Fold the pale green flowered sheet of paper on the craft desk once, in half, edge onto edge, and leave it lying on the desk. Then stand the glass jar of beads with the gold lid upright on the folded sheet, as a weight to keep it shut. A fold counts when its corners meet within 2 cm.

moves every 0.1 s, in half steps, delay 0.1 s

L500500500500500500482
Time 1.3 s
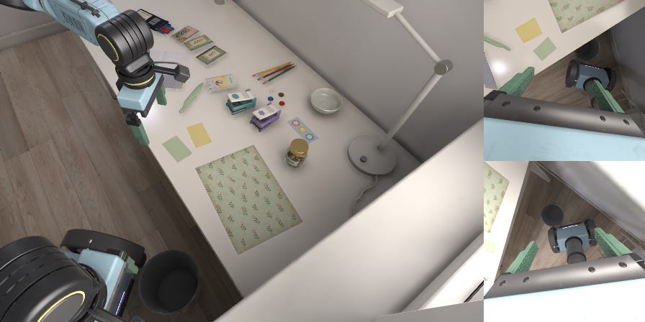C558 R457626259500600501483500402110e411584203 L455632357501600500482501402110e393577399

R508500517e511488511 L514490496500494500500
R520500542e526474531 L537476489500484500500
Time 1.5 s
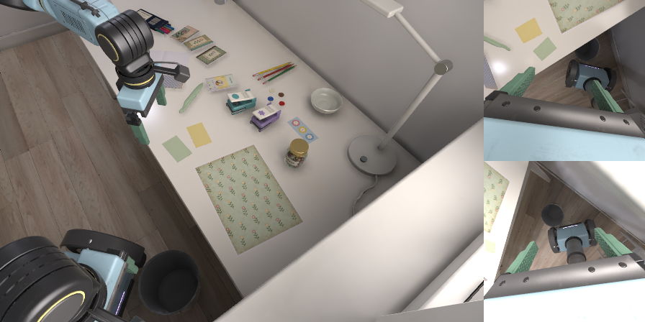C558 R458626261499600501483501402110e412583204 L456631357501600500484501401093e393578398

R528500561 L562460482500474500500
R532500570 L581448475500464500500
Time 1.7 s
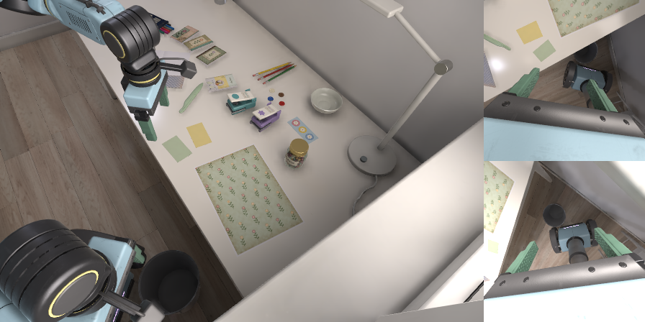C558 R461626267499600501483500402110e415580209 L462627355501600500494500400092e399580394

R532498570 L591438472500460500500e591486454
R531498568 L597436471500458500500e597460459
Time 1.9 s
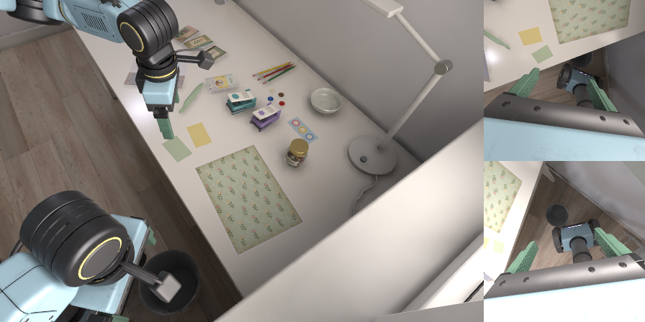C558 R464626275499600500483500402110e417577218 L472620352500600500509500400092e409579389

R526500561 L601434472500456500500e595450457
R521500552 L603434468500458500500e594446447
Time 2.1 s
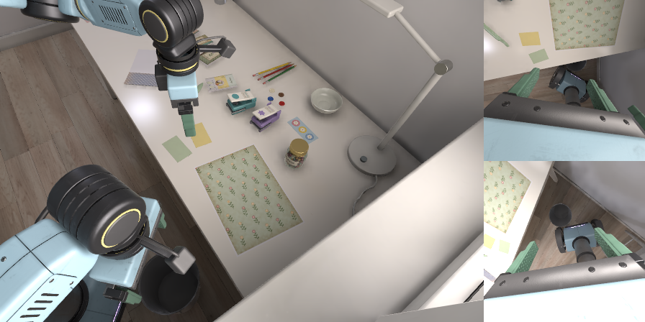C558 R467626282499600500483500402110e418573226 L483613349500600500525500403092e419574384

R514500532 L603436470500464498500e588450436
L601440470500472498500e581456425
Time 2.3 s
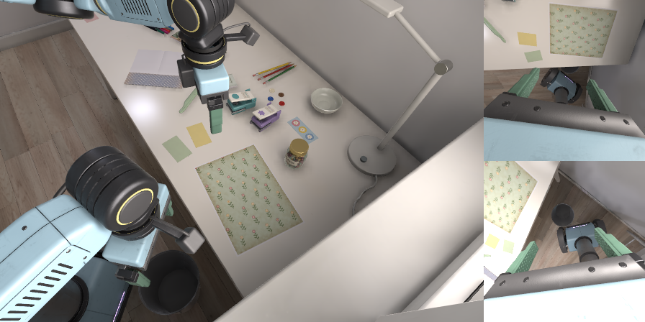C558 R469626286499600500482500402110e419571231 L494606346500600500539500408092e429568377

L589454472500484498500e569458424
L577466476502494498500
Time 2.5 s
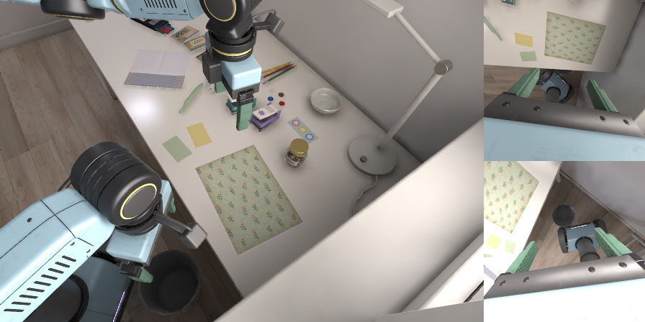C558 R469626286499600501482500402110e419571231 L504601343499600500545500411092e436564369

L550480485
L522492495
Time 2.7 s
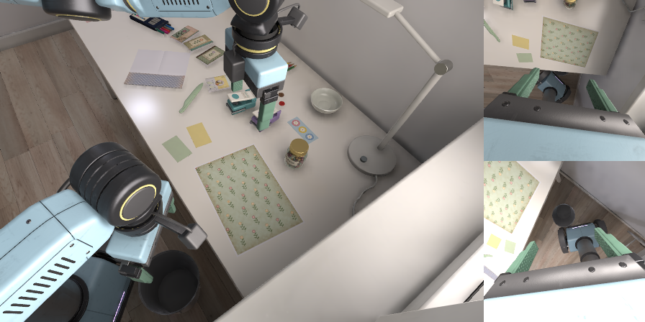C558 R469626286499600501483501402110e419571231 L510598341499600500546501411092e441560363

hold
hold
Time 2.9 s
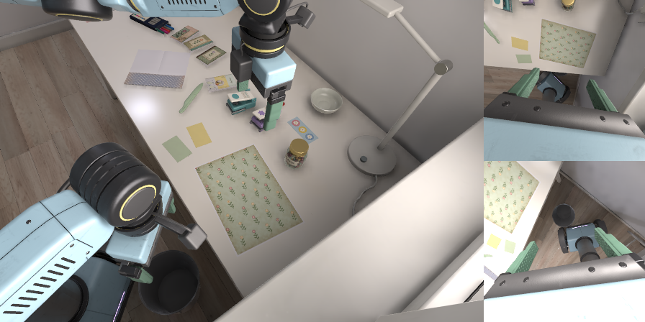C558 R469626286500600501483501402110e419571231 L510598341500600500546500411092e441559362

hold
R500502500 L500504500
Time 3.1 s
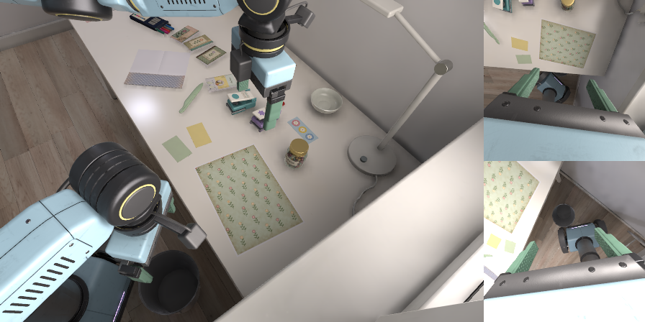C558 R469626286499600501483501402110e419571231 L510598341500600500546500411092e441560362

R500508500e500510502 L500510500e500510502
R500518502e500520502 L500518500e500518502
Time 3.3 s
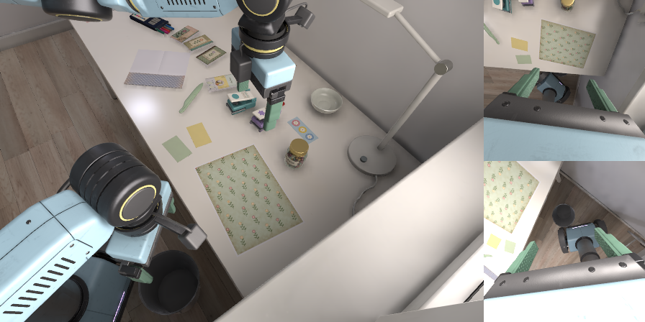C558 R469627286500600501483501402110e419572231 L510599341500600500546500411092e441560362

R500528500e500528500 L500526500e500528500
R500534500e500534500 L500534500e500534500
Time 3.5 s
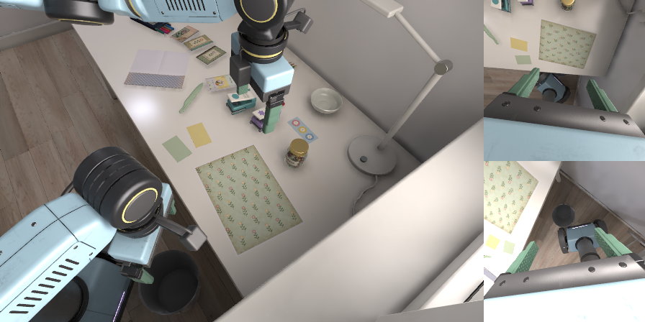C558 R469630286499600501483501402110e419575231 L510602341500600500546500411092e441563363

R500542500e500540500 L500542500e500540500
R500548500e498544502 L500550500e500546500
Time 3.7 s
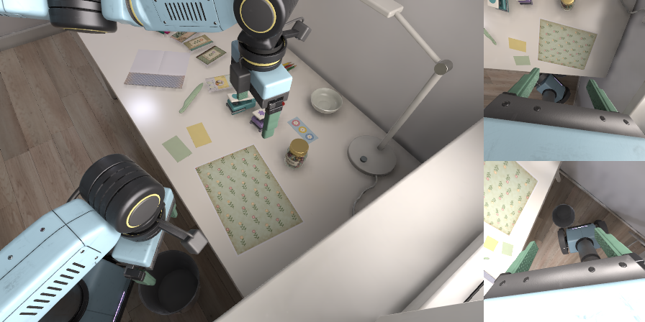C558 R469634286499600501482501402110e419579231 L510607341500600500546500411092e441568363

R500548500e498542502 L500550500e500544498
R500542500e500538502 L500542500e500540500
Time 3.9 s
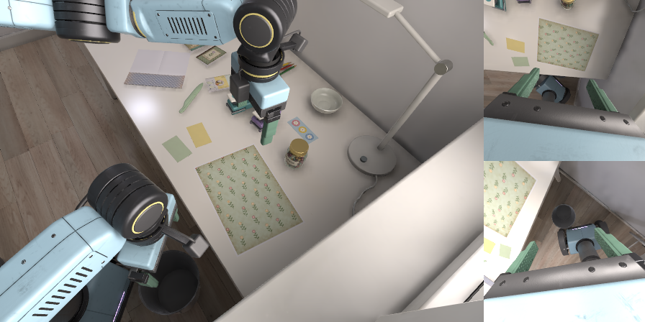C558 R469640286499600501483501402110e418584231 L510612341500600500546500411092e440573362

R500538500e500538500 L500536500e500538500
R500538500e500538500 L500538500e500538500
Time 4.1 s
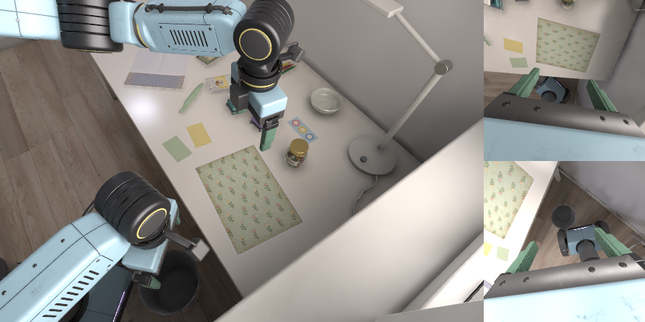C558 R469644286499600501483501402110e418588231 L510616341500600500546500411092e440577362

R500538500e500538500 L500538500e500538500
R500536500e502538500 L500536500e500536500
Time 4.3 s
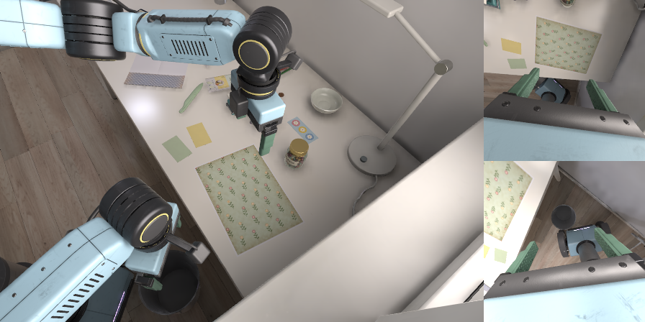C558 R469648286499600501483501402110e418592231 L510621341500600500546500411092e440581362

R500538500e500538500 L500538500e500538500
R500540500e500538500 L500540500e500540500
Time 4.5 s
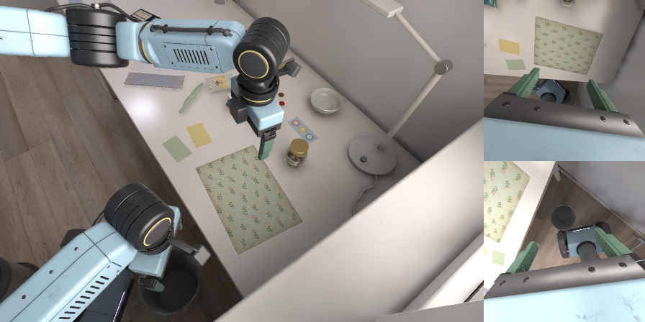C558 R469652286499600501483501402110e418596231 L510625341500600500546500411092e440585362

R500538500e500538500 L500538500e500538500
R500538500e500538500 L500538500e500538500
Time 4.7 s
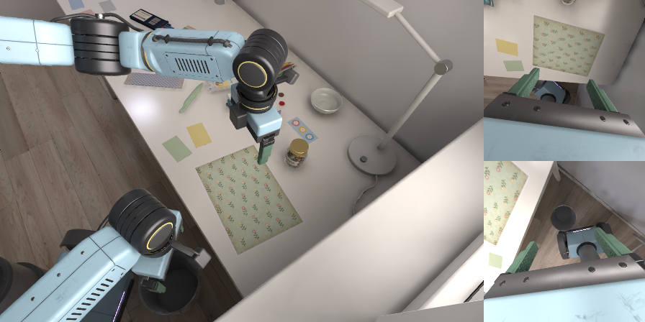C558 R469657286499600501482501402110e418600231 L510629341500600500546500411092e440589362

R500538500e500538500 L500538500e500538500
R500538500e500538500 L500538500e500538500
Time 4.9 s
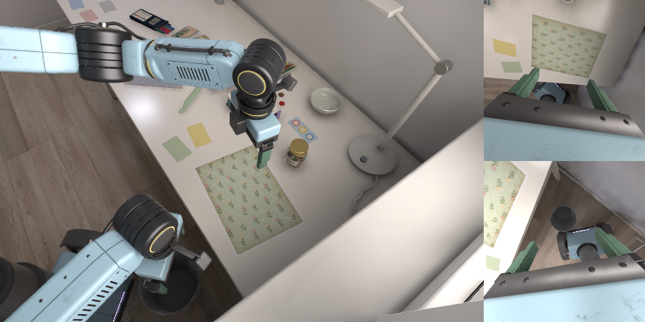C558 R469661286499600501483501402110e418605231 L510633341500600500546500411092e440593362

R500538500e500538500 L500538500e500538500
R500538500e500538500 L500538500e500538500
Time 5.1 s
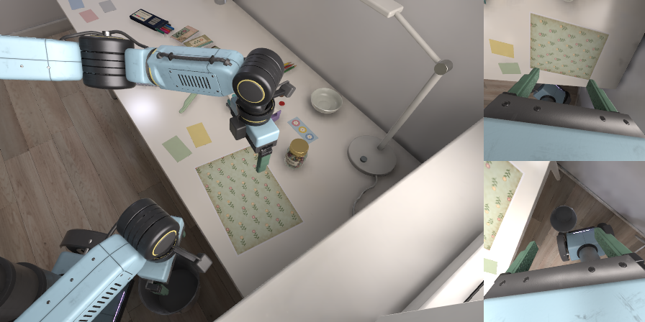C558 R469665286499600501483501402110e418609231 L510637341500600500546500411092e440597362

R500538500e500538500 L500538500e500538500
R500536500e500538500 L500536500e500536500
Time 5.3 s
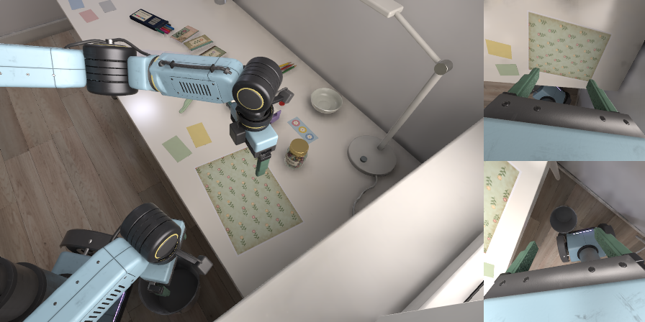C558 R469669286499600501483501402110e418613231 L510642341500600500546500411092e440602362

R500536500e500538500 L500536500e500536500
R500534500e502536500 L500534500e500536500
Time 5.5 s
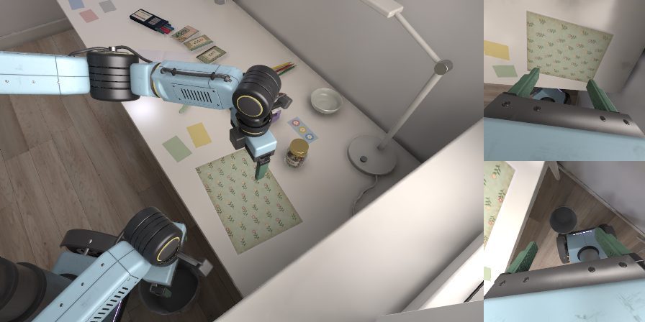C558 R469673286499600501483501402110e418617231 L510646341500600500546500411092e440606362

R500536500e502538500 L500536500e500538500
R500542500e500540500 L500542500e500540500
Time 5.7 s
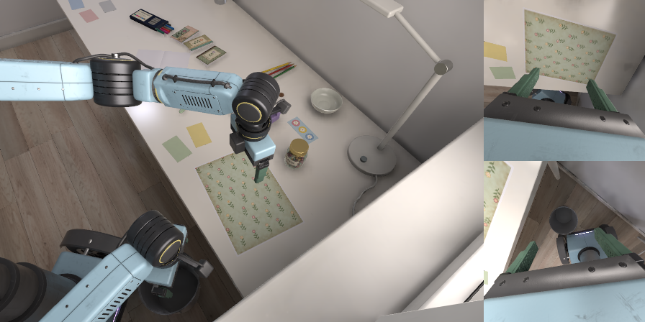C558 R469677286500600501483501402110e418621231 L510650341500600500546500411092e440610362

R500542500e500540500 L500542500e500540500
R500540500e500540500 L500540500e500540500
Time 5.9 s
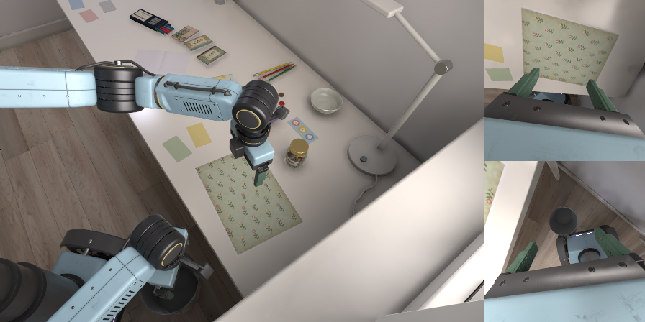C558 R469682286499600501482501402110e418625231 L510654341500600500546500411092e440614362

R500538500e500540500 L500538500e500540500
R500536500e500538500 L500536500e500538500
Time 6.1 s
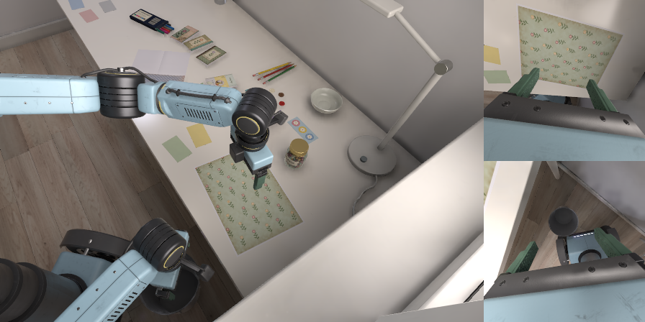C558 R469686286499600501483501402110e418630231 L510658341500600500546500411092e440619362

R500536500e500538500 L500538500e500538500
R500536500e500538500 L500536500e500538500
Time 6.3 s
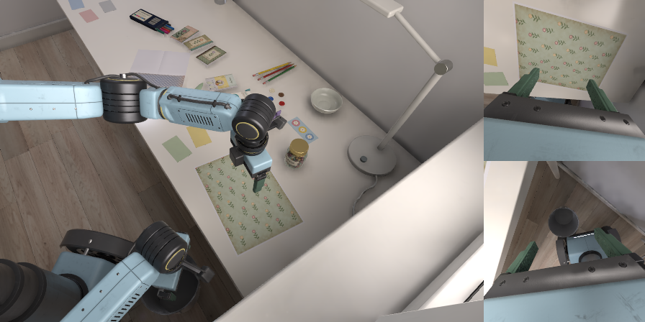C558 R469690286500600501483501402110e418634231 L510662341500600500546500411092e440623362

R500532500e502536500 L500532500e502536500
R500522500e502530498 L500522500e502528500
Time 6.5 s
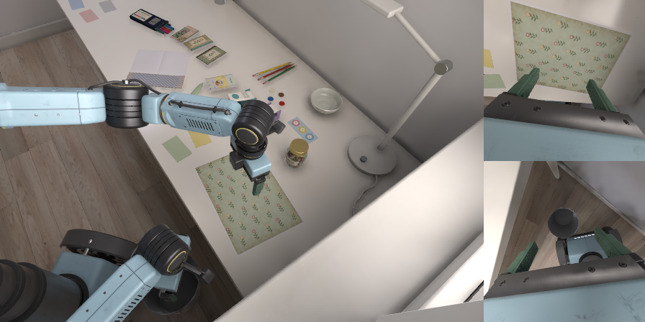C558 R469693286499600501483501402110e418638231 L510666341500600500546500411092e441627362

R500512500e502518498 L500512500e502516500
Re502506500
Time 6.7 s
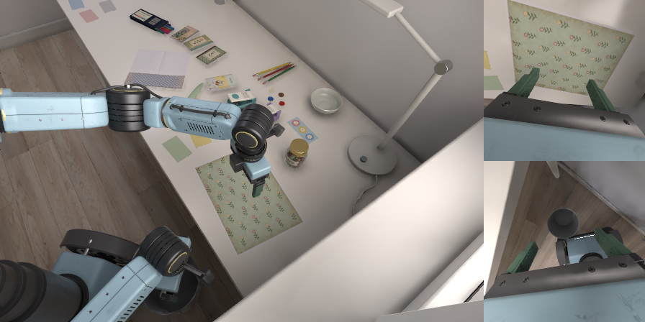C558 R469695286499600501482501402110e419640231 L510667341500600500545500411092e441629362

R500502500
hold
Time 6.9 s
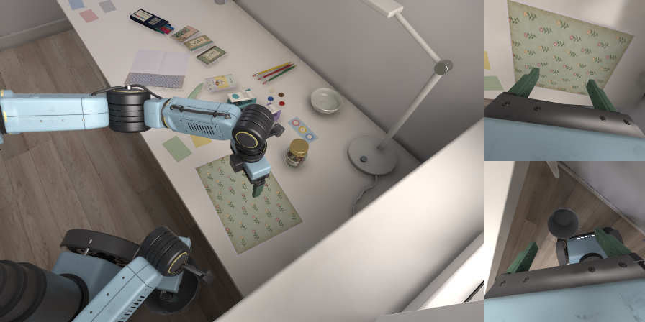C558 R469695286500600501483501402110e419640231 L510667341500600500546500411092e441629363

hold
L500522498
L502544498
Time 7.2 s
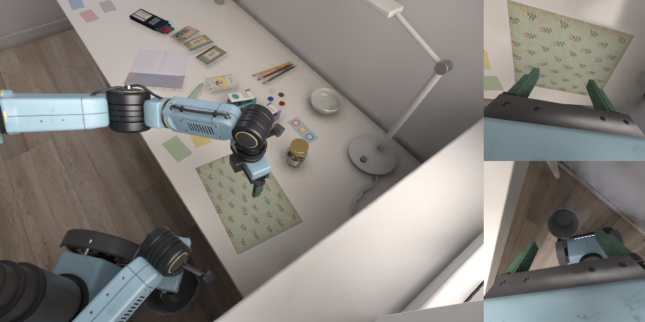C558 R469695286500600501483501402110e419640231 L510669341500600500546500411092e441629362

L502558498
L502560500
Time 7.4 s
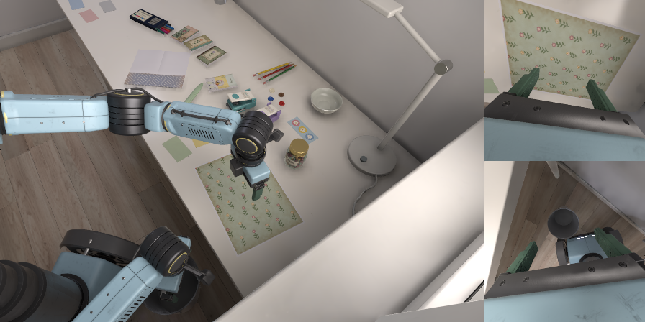C558 R469695286499600501483501402110e419640231 L511675341500600500546500411092e440632362

R500500500 L502560498498498500500
L502556498
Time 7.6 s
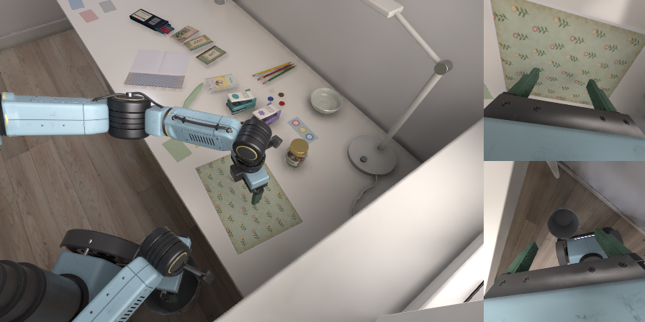C558 R469695286499600501483501402110e419640231 L511681340500600500546500411092e439634360

L500546500500500500500
L500532500
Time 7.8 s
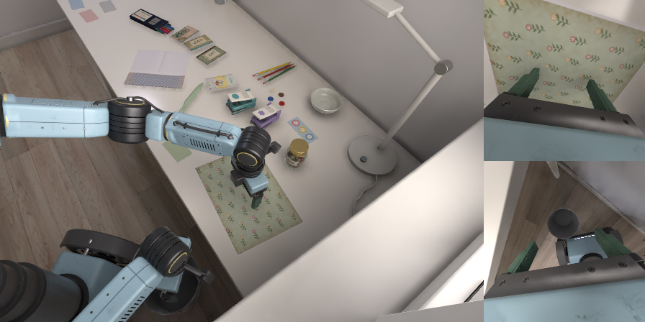C558 R469695286499600501483501402110e419640231 L511687340499600500546500411092e439636360

L500516500
hold
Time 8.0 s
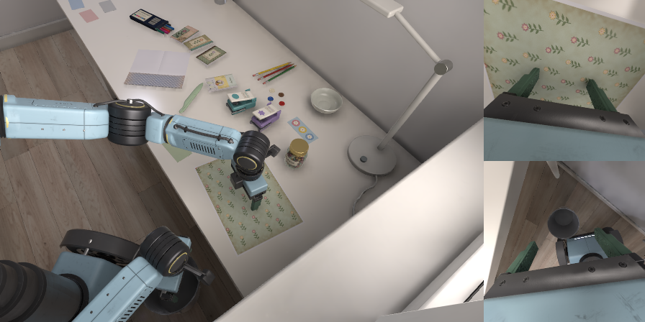C558 R469695286499600501483501402110e419640231 L511689340499600500546500411092e439636359

L500500500
hold
hold
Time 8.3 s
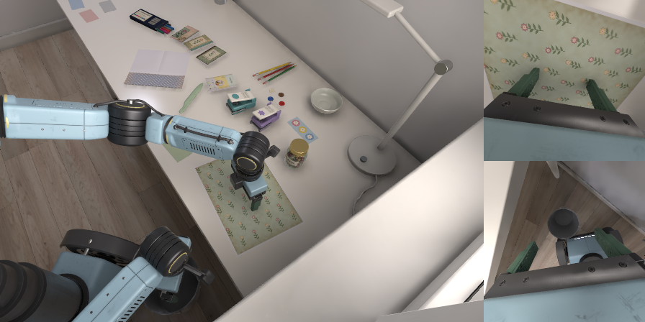C558 R469695286500600501483501402110e419640231 L511689340500600500546500411092e439636359

L500502500
L500506500
L500508500
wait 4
L500508500500500500497
hold
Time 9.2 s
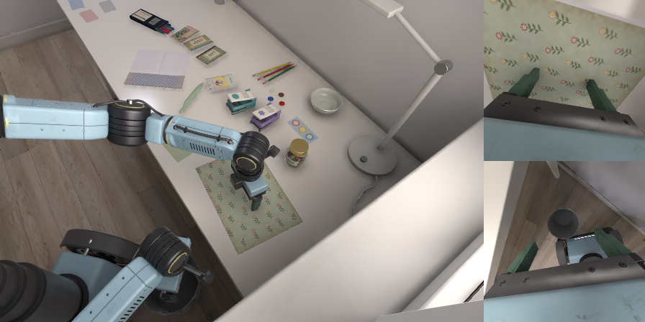C558 R469695286500600501483501402110e419640231 L511689340500600500546500411092e439637359

L498508500500500502497
hold
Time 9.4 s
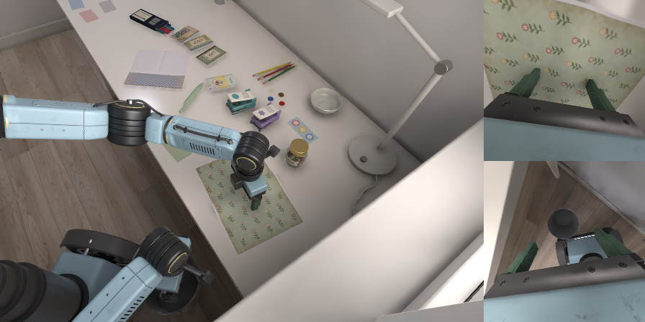C558 R469695286500600501483501402110e419640231 L511689340500600500546500411087e439636359

L498508500500500500497
hold
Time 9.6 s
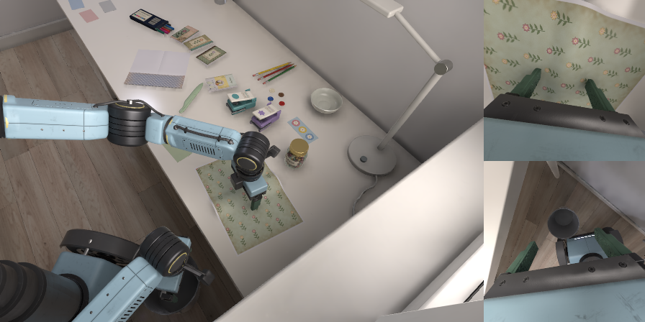C558 R469695286500600501483501402110e419640231 L511689340500600499546500411084e439637359

L498508500500500502497
hold
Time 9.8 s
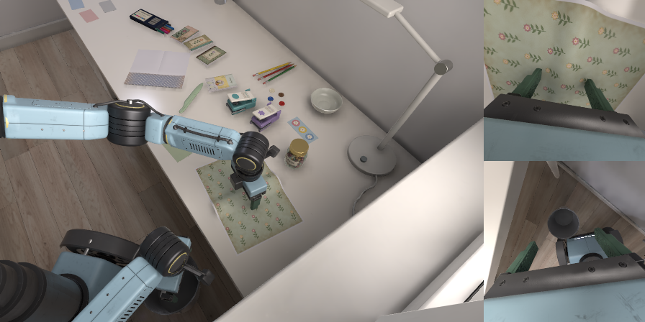C558 R469695286500600501483501402110e419640231 L511689340500600500546500411081e439637359

L498510500500500500497
hold
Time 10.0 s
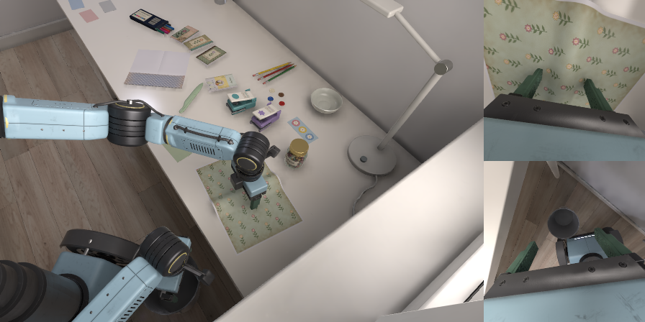C558 R469695286500600501483501402110e419640231 L511689340500600500546500411078e439637359

hold
L498508500500500502500
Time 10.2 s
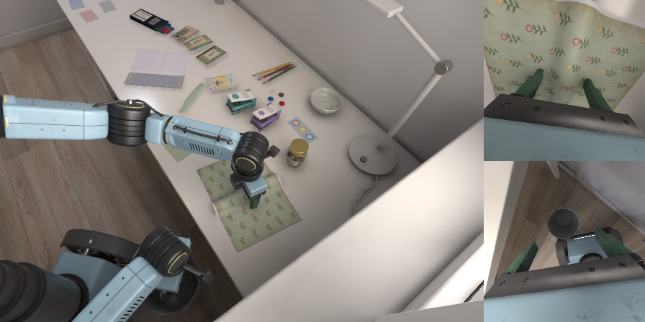C558 R469695286500600501483501402110e419640231 L511689340500600500546500411078e439637359

hold
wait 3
L498508500500500502490
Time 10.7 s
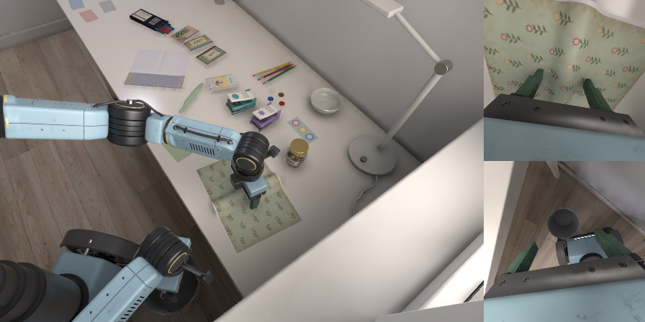C558 R469695286500600501483501402110e419640231 L511689340500600500546500411078e439637359

L498508500500500502490
L498508500500500500490
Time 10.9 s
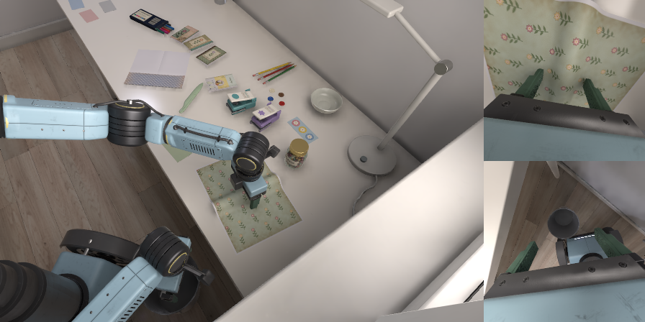C558 R469695286500600501483501402110e419640231 L511689340500600500546500411068e439637359

L498510502500500500490
L498508502500500502490
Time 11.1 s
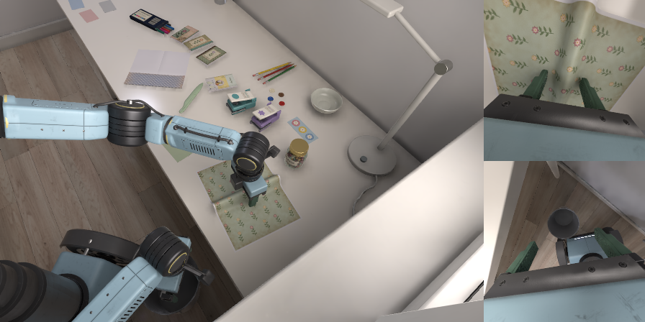C558 R469695286500600501483501402110e419640231 L511689340501600500546499411059e439637359

L500508500500500502490
L500510500500500500490
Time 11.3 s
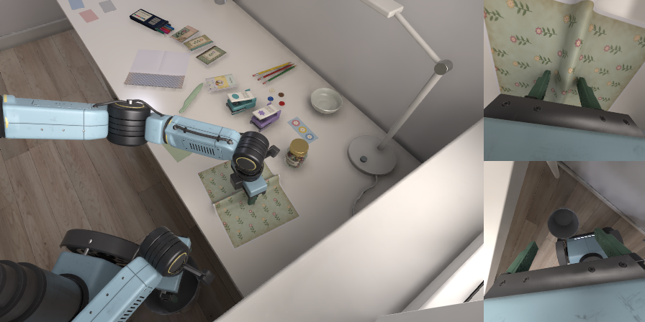C558 R469695286500600501483501402110e419640231 L511689340500600500546500411049e439636359

L498510500500500500490
L498508500500500502490
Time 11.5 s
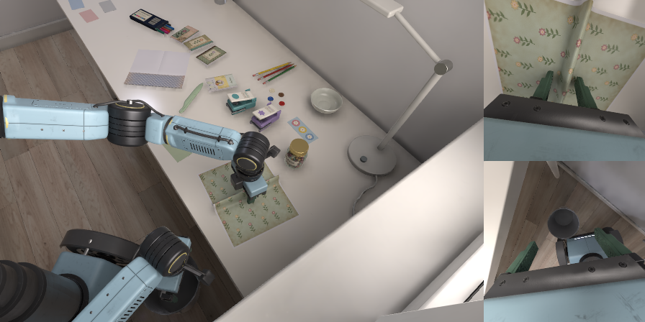C558 R469695286500600501483501402110e419640231 L511689340501600500546500411039e439637359

L498508500500500502490
L498510500500500500493
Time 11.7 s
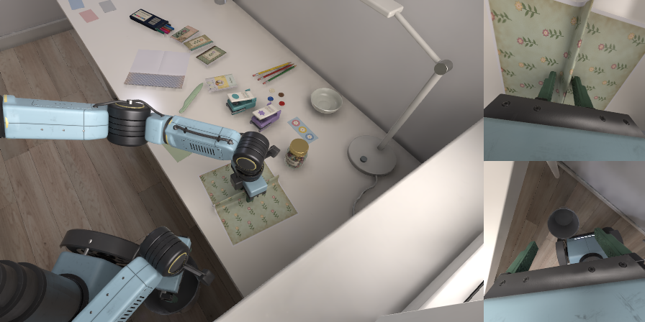C558 R469695286500600501483501402110e419640231 L511689340500600500546500411029e439637359

hold
hold
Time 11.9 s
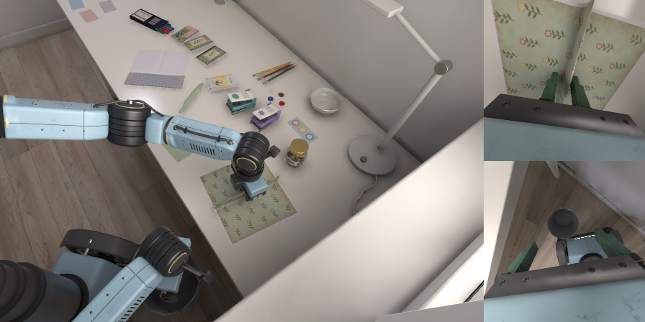C558 R469695286500600501483501402110e419640231 L511689340501600500546499411025e439637359

hold
L498506500
L498500500
L498498500
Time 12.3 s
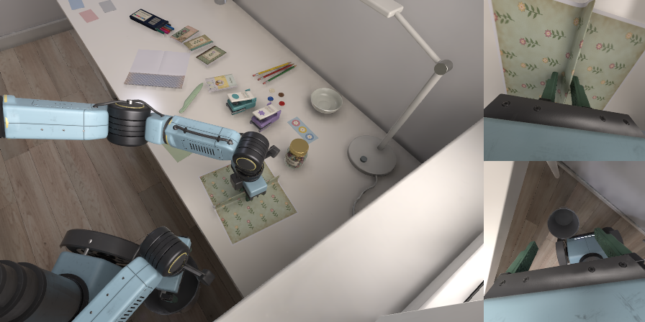C558 R469695286500600501483501402110e419640231 L511689340500600500546500411025e439637359

hold
hold
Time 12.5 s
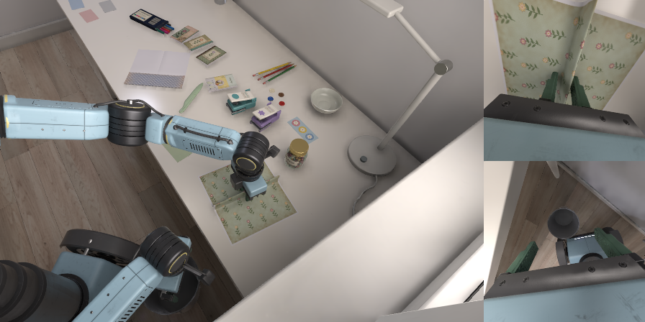C558 R469695286499600501483501402110e419640231 L511689340500600500546500411025e439637359

hold
L500500502500500500490
L500500502500500500490
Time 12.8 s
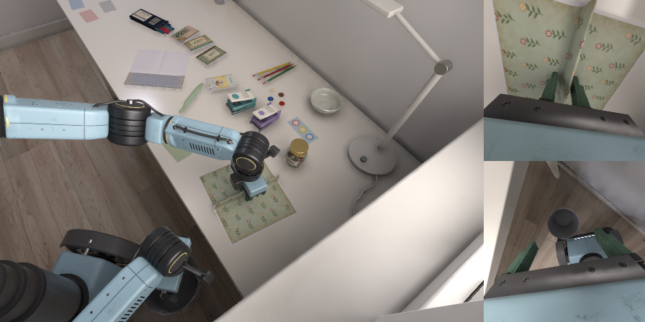C558 R469695286499600501483501402110e419640231 L511689340500600500546500411025e439637359

L500500500500500500490
L500500500500500500492
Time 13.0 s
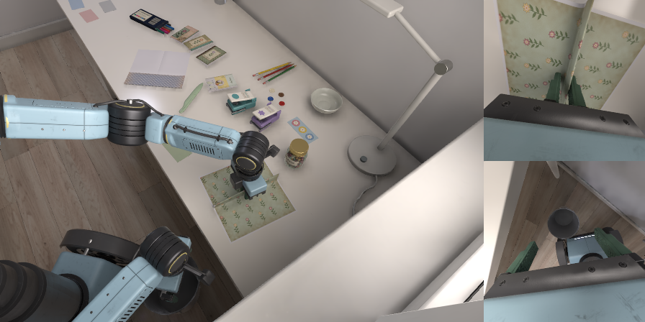C558 R469695286500600501483501402110e419640231 L511689340500600500546500411015e439637359

L500500500500500500492
L500502500500500500495
